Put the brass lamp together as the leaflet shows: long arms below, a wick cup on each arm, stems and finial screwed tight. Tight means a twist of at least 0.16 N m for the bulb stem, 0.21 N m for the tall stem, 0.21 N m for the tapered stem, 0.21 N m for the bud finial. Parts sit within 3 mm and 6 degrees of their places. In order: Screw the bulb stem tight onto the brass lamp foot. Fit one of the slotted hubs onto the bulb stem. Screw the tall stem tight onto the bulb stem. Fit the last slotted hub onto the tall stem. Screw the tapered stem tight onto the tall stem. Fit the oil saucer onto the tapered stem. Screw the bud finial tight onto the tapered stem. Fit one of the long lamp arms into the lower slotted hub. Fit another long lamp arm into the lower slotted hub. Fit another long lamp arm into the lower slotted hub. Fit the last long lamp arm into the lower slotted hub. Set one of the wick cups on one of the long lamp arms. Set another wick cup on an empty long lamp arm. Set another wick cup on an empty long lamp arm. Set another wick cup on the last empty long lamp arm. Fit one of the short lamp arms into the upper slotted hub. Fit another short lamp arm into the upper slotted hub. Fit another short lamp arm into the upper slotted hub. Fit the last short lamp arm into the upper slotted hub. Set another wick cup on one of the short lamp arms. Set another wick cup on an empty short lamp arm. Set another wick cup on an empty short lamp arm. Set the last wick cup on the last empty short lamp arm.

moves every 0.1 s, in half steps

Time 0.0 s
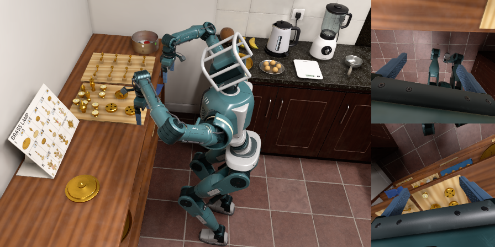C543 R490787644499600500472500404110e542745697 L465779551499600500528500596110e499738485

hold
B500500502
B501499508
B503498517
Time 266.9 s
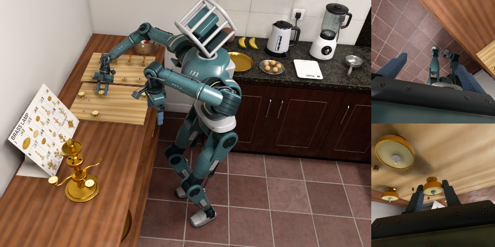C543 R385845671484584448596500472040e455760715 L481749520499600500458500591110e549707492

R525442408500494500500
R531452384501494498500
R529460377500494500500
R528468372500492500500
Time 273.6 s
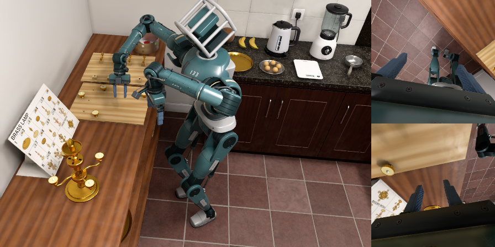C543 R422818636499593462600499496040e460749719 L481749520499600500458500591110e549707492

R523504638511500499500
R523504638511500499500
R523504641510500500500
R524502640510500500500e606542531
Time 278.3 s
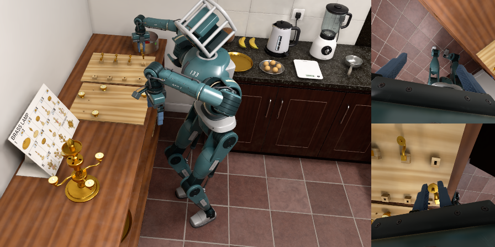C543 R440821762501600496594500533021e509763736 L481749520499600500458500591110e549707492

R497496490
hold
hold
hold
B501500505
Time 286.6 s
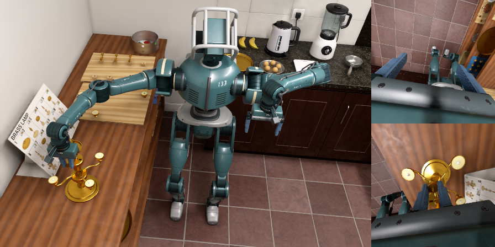C543 R391795484501600503400500510021e417747553 L590749499500600499400500509110e648707545

hold
hold
hold
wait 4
R501510498
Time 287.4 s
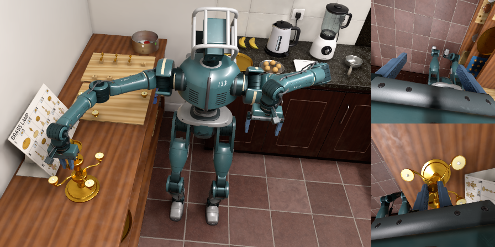C543 R391796484501600503400500510021e417747553 L590749499500600499400500509110e648707545

R501520498
R501516498
hold
hold
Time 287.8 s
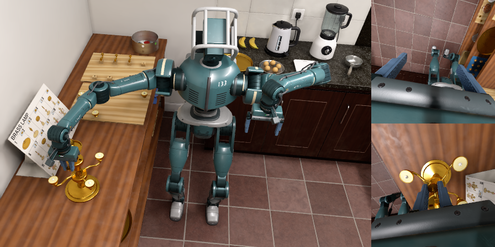C543 R391799484500600503400500509021e417748553 L590749499500600499400500509110e648707545

R500500500500500500514
hold
hold
hold
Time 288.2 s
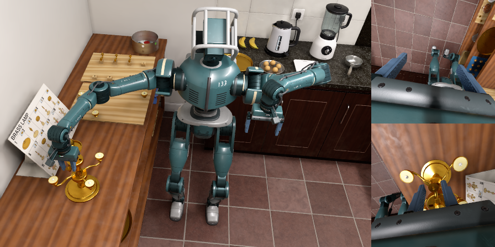C543 R391799484500600503400500509035e417748553 L590749499500600499400500509110e648707545

R500496500
R498476499
R491454498496500499500
R461440494483500502500
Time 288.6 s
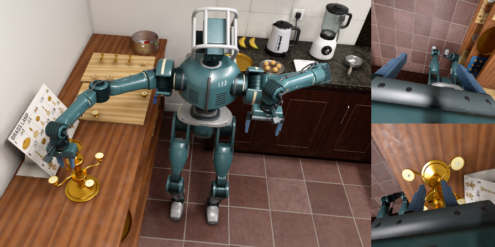C543 R390792484501600501400501509035e417746552 L590749499500600499400500509110e648707545

R424436493469500503500
R401432503458500505500
R398432518453500504500
R422444553463500504500
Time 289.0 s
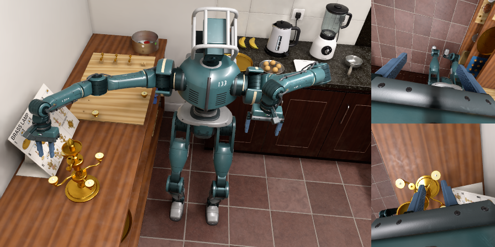C543 R370778486498596471400501509035e414743560 L590749499500600499400500509110e648707545

R453464585479500504500
R489500609499500502500
R519534620517500498500
R535560620528500497500
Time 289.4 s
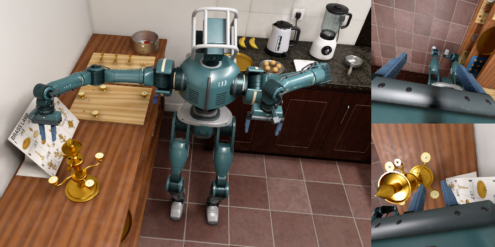C543 R369780510497596473400499509035e406748584 L590749499500600499400500509110e648707545

R540576614534500496500
R542584605535500495500
R537582591535500495500
R528568568529500495500
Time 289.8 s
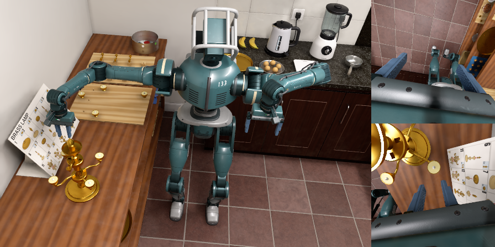C543 R376797531499600497400499509035e406753600 L590749499500600499400500509110e648707545

R516548544521500496500
R508524522
hold
R502502501
hold
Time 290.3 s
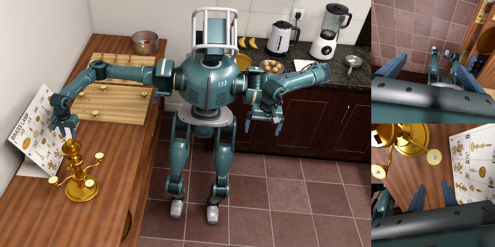C543 R378801535500600503400500509035e406753602 L590749499500600499400500509110e648707545

B500500499
B497500491
B492499476
B487499459
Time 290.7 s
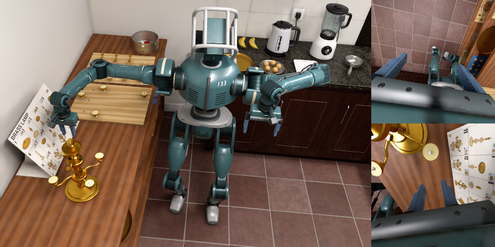C543 R376801541500600503401500512035e407753608 L587749499500600499401500512110e647707543

B482499446
B479499437
B478498432
B478499432
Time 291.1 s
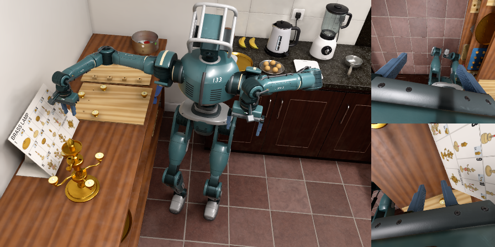C543 R369801581501600503405500530035e411753641 L568749501500600499405500530110e635707534

B480499437
B483499446
B487499459
B492499475
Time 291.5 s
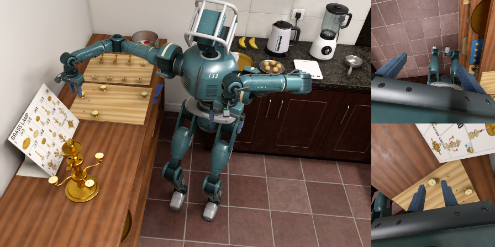C543 R369802617502600502411500545035e420753669 L552749506500600499411500545110e623707527

B497499488
B497498488
B493496475
B488494458
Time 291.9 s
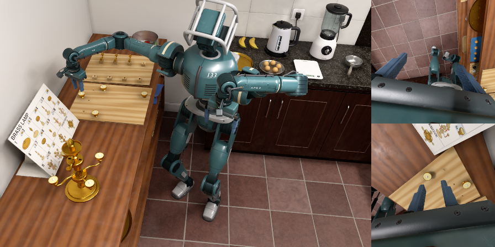C543 R369801628502600503413500550035e423753678 L546749507499600500413500550110e619707525

B484492444
B482491435
B481491431
B481491431
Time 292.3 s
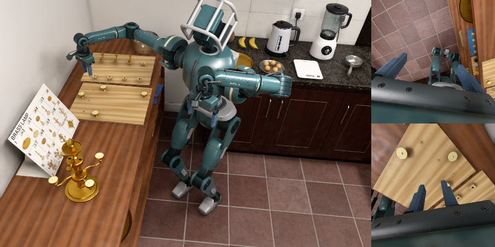C543 R374802669502600502424500565035e437753708 L526749517499600500424500565110e601707521

B482491437
B485492446
B489494459
B493497475
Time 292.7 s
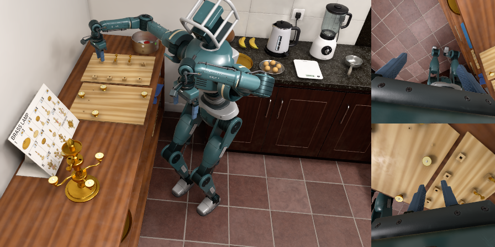C543 R386802704503600501436500577035e453753732 L511749530499600499436500577110e584707521

hold
hold
hold
hold
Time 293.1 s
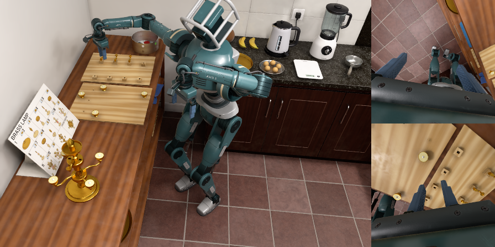C543 R387801706503600502437500578035e455753734 L510749530499600500437500578110e583707521

hold
hold
hold
R502494527500520500500
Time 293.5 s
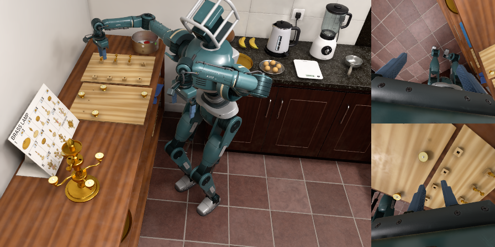C543 R387801707503600502437500578035e455753734 L510749530499600500437500578110e583707521

R505488558501542498500
R515488594501568498500
R524494614502588497500
R534504624501600496500
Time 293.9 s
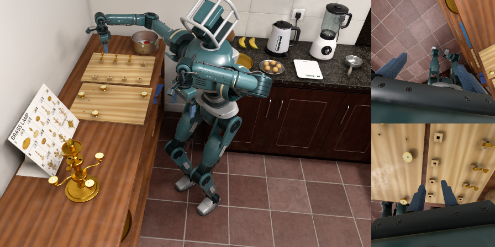C543 R390799725505600501479500598035e461754738 L510749530499600500437500578110e583707521

R538516622500604497504e545510523
R544530617501606498500e550516524
R549540611501602498500e544514522
R552548608500600500500e548514520
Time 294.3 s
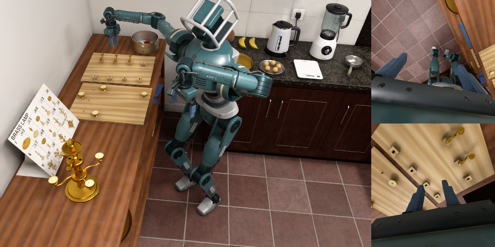C543 R400805750506600496554500584039e471756743 L510749531499600500437500578110e583707521

R553558604500598500500e543514517
R553568597500594500500e538518513
R551574590500588500500e532520508
R547580579502578501500e521524506
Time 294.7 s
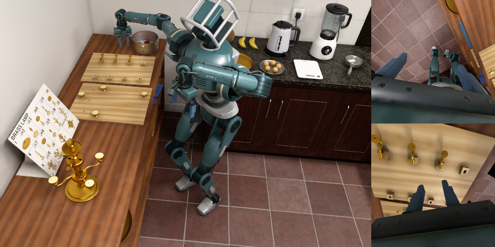C543 R411820771502600492596500529039e479760745 L510749531499600500437500578110e583707521

R542582567503564500500e513526500
R526568544503542500500e500524497
R514550524502522501500
R504526508502508501500
